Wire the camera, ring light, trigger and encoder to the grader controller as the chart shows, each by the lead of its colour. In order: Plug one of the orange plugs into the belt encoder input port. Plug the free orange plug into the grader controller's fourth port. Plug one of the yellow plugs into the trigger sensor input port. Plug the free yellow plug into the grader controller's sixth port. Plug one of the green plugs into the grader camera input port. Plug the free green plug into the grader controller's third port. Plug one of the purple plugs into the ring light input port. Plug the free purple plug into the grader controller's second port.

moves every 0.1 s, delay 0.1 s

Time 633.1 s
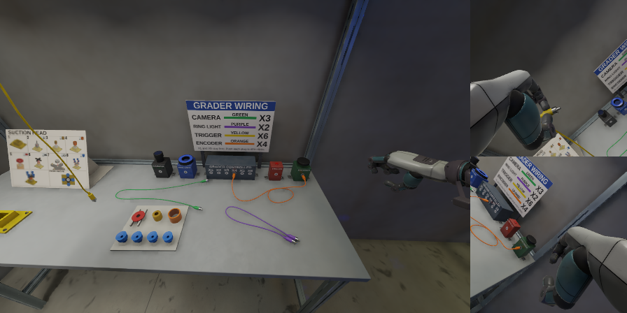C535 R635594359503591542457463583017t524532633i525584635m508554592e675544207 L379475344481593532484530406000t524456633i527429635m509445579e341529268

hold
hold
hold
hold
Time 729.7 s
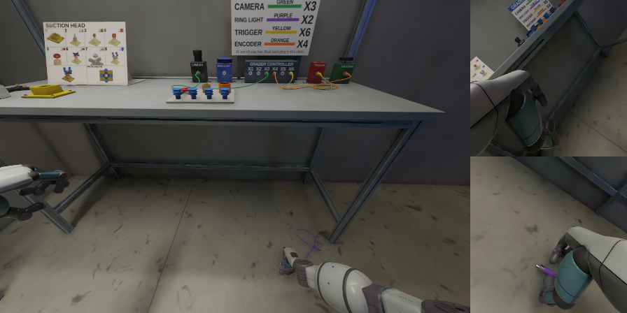C535 R579757353498600501512499599017t524532633i526584635m509554593e620618262 L376582324498592540454535418017t524468634i526416635m509446593e338501180

R499506500e495504500
R500499499
R500499499
R500500500i500501501
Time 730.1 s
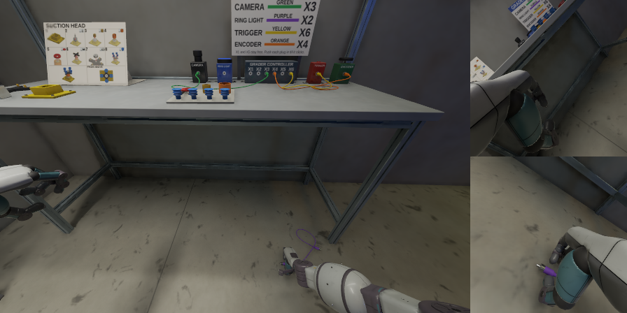C535 R579758353498600502512499599016t524532633i526584635m509554593e619618262 L376582324498592540454535418017t524468634i526416635m509446593e338501180

hold
Ri500501500
hold
R499500499t500503500i500497500
R498500498500501499500t500505500i500495500
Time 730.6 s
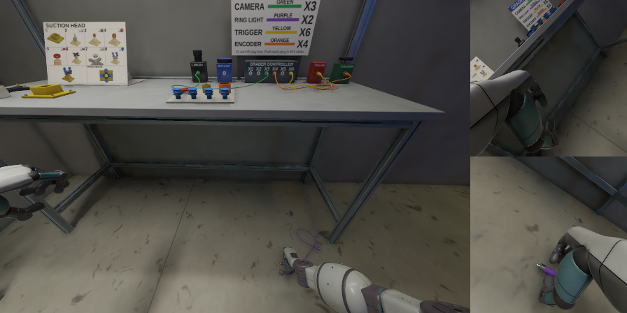C535 R579758353498600502512499599017t524532633i526584635m509554593e619618262 L376582324498592540454535418017t524468634i526416635m509446593e338501180

R498500497
Ri501495500
Ri501495500
R500501500t500501500i501495500
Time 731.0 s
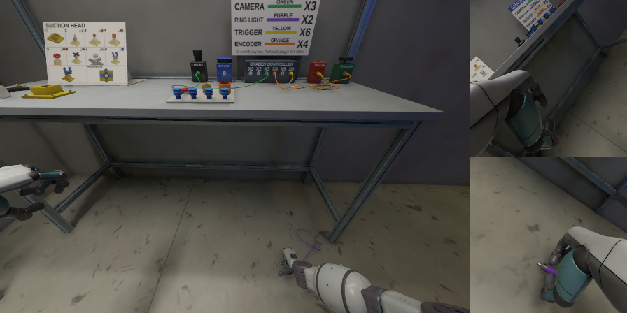C535 R579757352499600502513498599009t524537633i526578635m509554593e620618262 L376582324498592540454535418017t524468634i526416635m509446593e338501180

Rt500502500i500495500
R500501500t500503500i500495500
Rt500504500i500495500
Rt500504500i501495500
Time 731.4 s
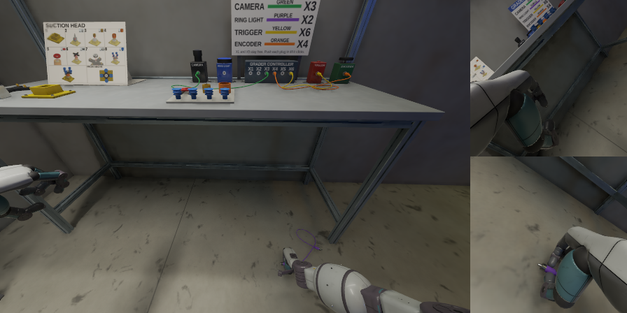C535 R579758352499600502513498599003t524539633i527572635m509554593e619619262 L376582324498592540454535418017t524468634i526416635m509446593e338501180

Rt500501500i500499500
Rt501505498i501495497m500500497
Rt501509495i502491494m500499496
Rt501511495i502489494m500500496
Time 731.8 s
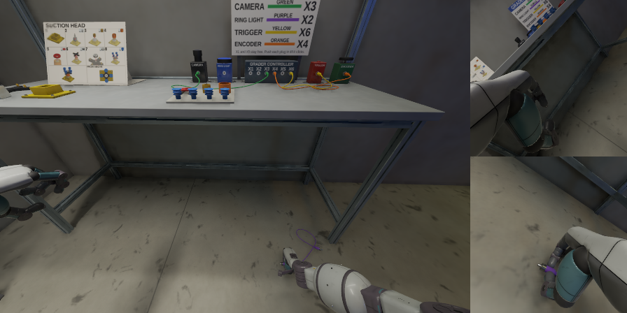C535 R579758352499600502513499599001t524541633i527570635m509554591e619619262 L376582324498592540454535418017t524468634i526416635m509446593e338501180

R500498500t501512495i502489495m500500496
R500494500m500500496
R500489500m500500496
R500481500501500500500m500500496
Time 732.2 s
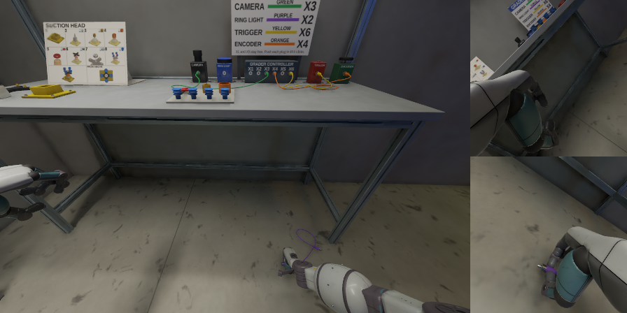C535 R579756352499600502513499599000t524542633i528569635m509554586e620618262 L376582324498592540454535418017t524468634i526416635m509446593e338501180

R500470500
R502459497501500500500i502489494m500500496e530475497
R502449494502500500500e535470494
R503444489503500499500e537469488
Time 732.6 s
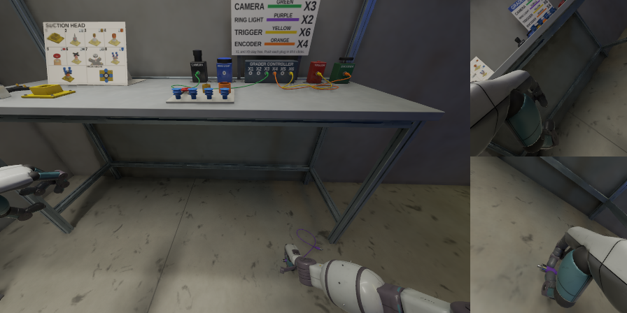C535 R579742351499600504513496599000t523542633i528569635m509554581e629611260 L376582324498592540454535418017t524468634i526416635m509446593e338501180

R503440487504499499500t503511495m500501498e536469485
R504440485505499499500e534469483
R504440484505500498500e532469481
R504440484505500498500e529470481
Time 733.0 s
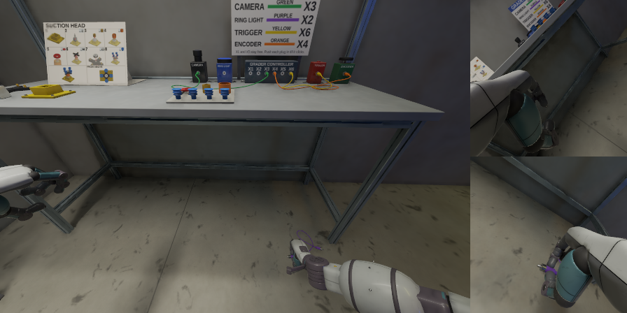C535 R580717346502599511513489599000t524542633i528569635m509555579e645598254 L376583324498592540454535418017t524468634i526416635m509446593e338501180

R504440484505500498500e527470480
R504440483506500499500e525470480
R504440483506500499500e523470480
R504440483505500498500e521470480
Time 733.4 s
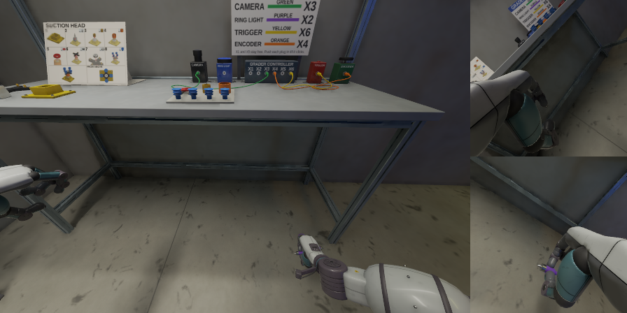C535 R582690339504598520512480597000t524542633i528569635m509555579e656585245 L376582324498592540454535418017t524468634i526416635m509446593e338501180

R504440484505500498500e519470480
R504441484505500498500e518470479
R505442484505500498500e516470479
R504445485505500498500e514471480
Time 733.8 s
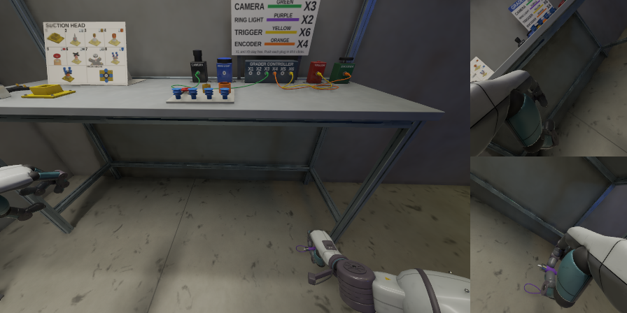C535 R584665332507596527512472595000t524542633i528569635m509555579e665573236 L376582324498592540454535418017t524468634i526416635m509446593e338501180

R503450487504500499500e512473482
R503458489502500499500
R503466491501500499500
R502474493501500499500
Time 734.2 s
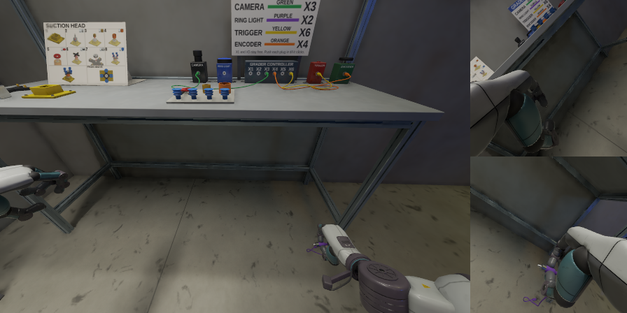C535 R585645326509594532511467594000t524542633i528569635m509555579e670561229 L376583324498592540454535418017t524468634i526416635m509446593e338501180

R501482495501500500500
R500490497
R501496499
hold
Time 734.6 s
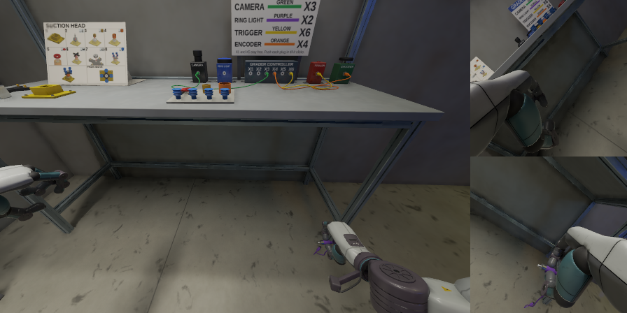C535 R586638324509594533511466593000t524542633i528569635m509555579e672557225 L376583324498592540454535418017t524468634i526416635m509446593e338501180

hold
hold
hold
hold
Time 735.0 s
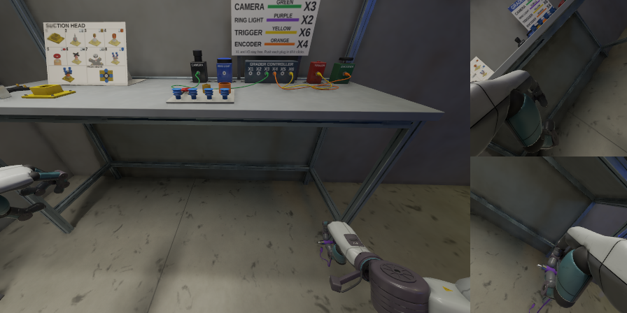C535 R586638324509594533511466593000t524542633i528569635m509555579e672557225 L376583324498592540454535418017t524468634i526416635m509446593e338501180

R500498500 L500498500
R500494500e500497497 L500495500e500495499
R500490500e499496495 L500491500e499491500
R500488500e499493494 L500487499e498487500
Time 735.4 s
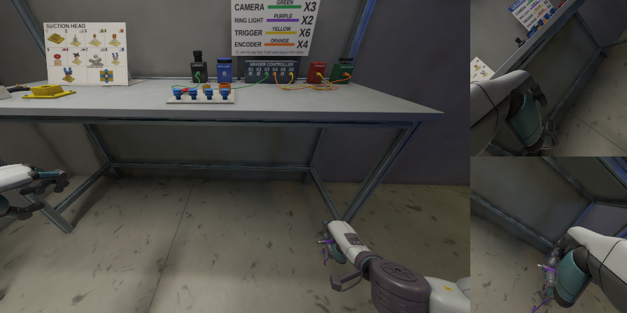C535 R586637325509594533511466593000t524542633i528569635m509555579e672557225 L376582324498592540454535418017t524468634i526416635m509446593e338501180

R500485500501500500500e498490494 L500485499e498483500
R500482500e498487494 L499482499e498479501
R500479500e498484493 L500479500e498477501
R500475500e498483493 L500476500e498475500
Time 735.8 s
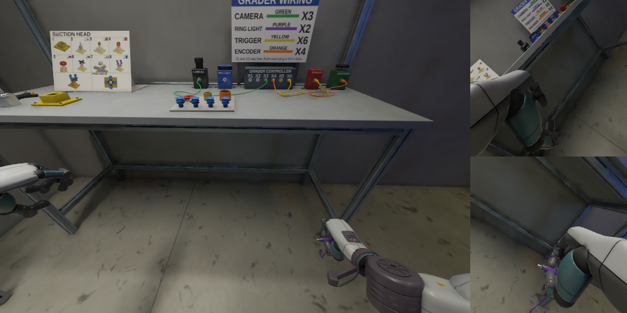C535 R586639328509594534511465593000t524542633i528569635m509555579e671562225 L376583327498592540454535418017t524468634i526416635m509446593e338503183

R500473500e499482492 L500473500501500500500e499476499
R500475500e498483493 L500475500e499477499
R500477500e498483494 L500477500e498478500
R500479500e498483495 L500480500e498477501
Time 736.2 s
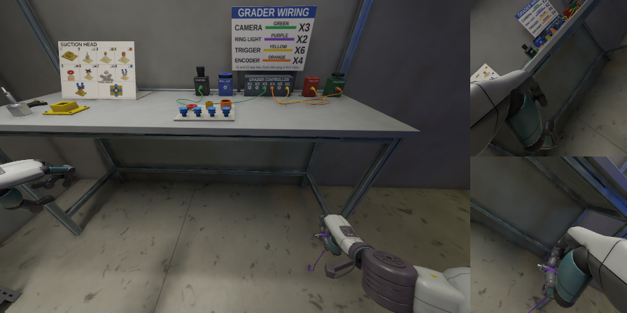C535 R586639331509594534511466593000t524542633i528569635m509555579e671565226 L376583330498591541454536418017t524468634i526416635m509446593e337503186

R500479501e498483495 L500479500e498477501
R500478501e498482495 L500478500e498477500
R500477500e498481495 L499477500e498477500
R500478499e498482495 L500478500e498477501
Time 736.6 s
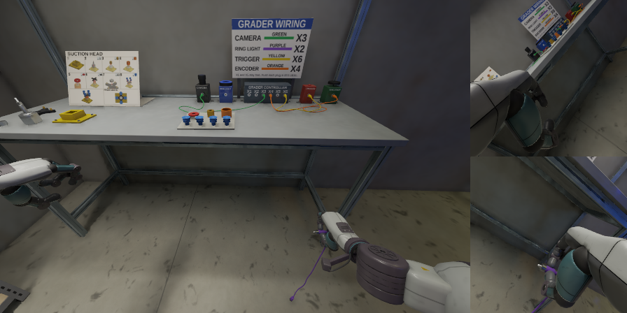C535 R586640335509594534511465593000t524542633i528569635m509555579e670568227 L376585334498591541454536419017t524468634i526416635m509446593e337505190

R500480500e498483495 L500480500e498478501
R500479500e498483496 L500479500e498479501
R500478500e498482495 L500478500e499479500
R500476500e499482495 L500476500e499478499
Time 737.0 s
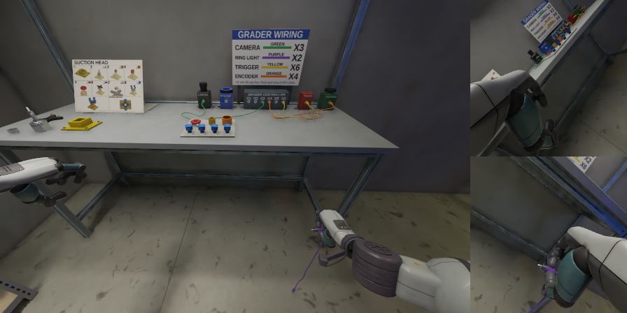C535 R586641338509594534511465593000t524542633i528569635m509555579e669571228 L376586337498591541454536419017t524468634i526416635m509446593e336506193

R500478500e499483496 L500478500e499480500
R500481501e498484497 L500481500e499482500
R500481500e498484497 L500481500e499482500
R500479500e499484496 L500480500e499482500
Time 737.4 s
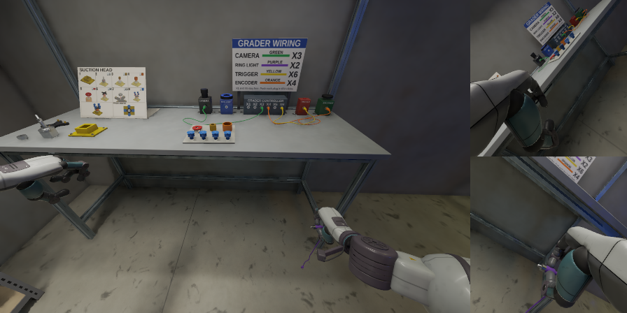C535 R586642341509594534511466593000t524542633i528569635m509555579e669574229 L377587340498591541454536419017t524468634i526416635m509446593e335507196

R500479500e499484496 L500479500e499482500
R500480500t503512495i501490495m500501500e498484497 L500480500e499482500
R500480500e499483497 L500480500e499482500
R500479500e499483496 L500479500e499481499
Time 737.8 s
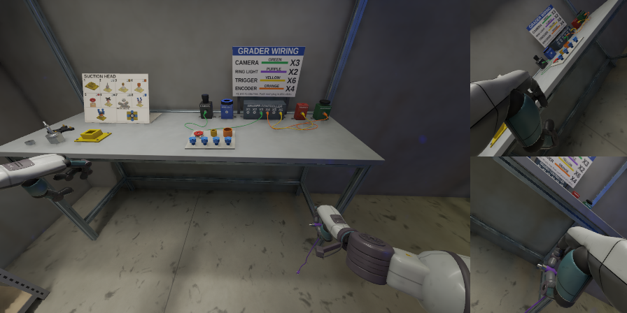C535 R587642343509594534511466593000t525542633i527569635m509556578e668576230 L377587342498591541454536419017t524468634i526416635m509446593e335508198

R500477501e499483496 L499477500e499480499
R500476500e499482496 L499476500e499479499
R500476500e499482497 L500476500e499479500
R500478500e499483497 L500479500e499480500
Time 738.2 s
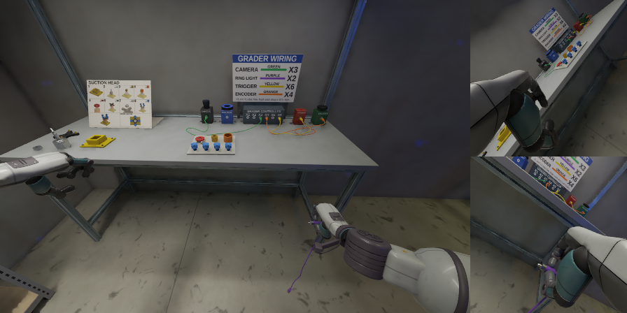C535 R587642346509594534511465593000t525542633i527569635m509556579e668578231 L377587345498591541454536419017t524468634i526416635m509446593e335510200

R500480500e499483497 L500479501e499482500
R500479500e499483497 L500478501e499482499
R500478500e499483496 L500478500e499481499
R500478500e498483496 L501479500e499481499
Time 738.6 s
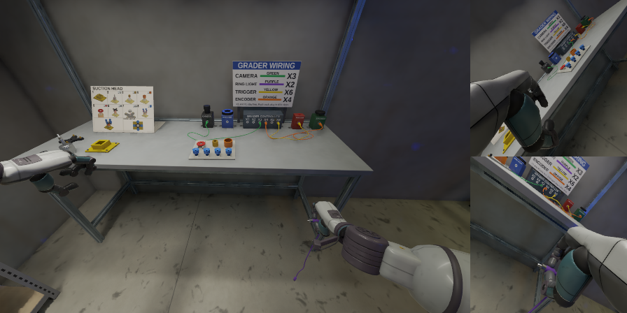C535 R587642348509594534511466593000t525542633i527569635m509556579e667580232 L377587347498591541454536419017t524468634i526416635m509446593e335511202

R500477500e498483496 L501477500e499480499
R500477501501500500500e498483496 L500477500e499480499
R500478501e498483496 L499478500e499481499
R500479500e497484496 L500480499e498482499
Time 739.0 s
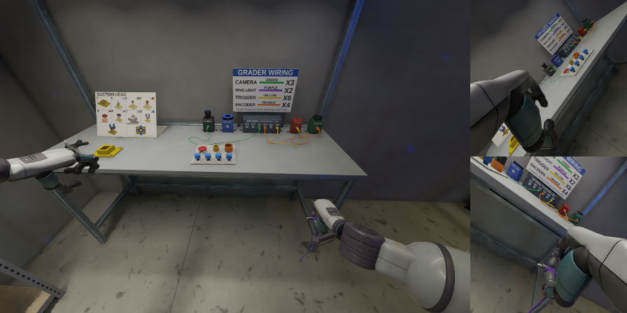C535 R587643351509594534511465593000t525542633i527569635m509556579e666583233 L377587350498591541454536419017t524468634i526416635m509446593e334512205

R500478500e497484495 L500478500e498481499
R500477500e497483495 L500478500e498481499
R500479499e496484495 L500479500e498482499
R500482499e495487494 L500482500e498484500
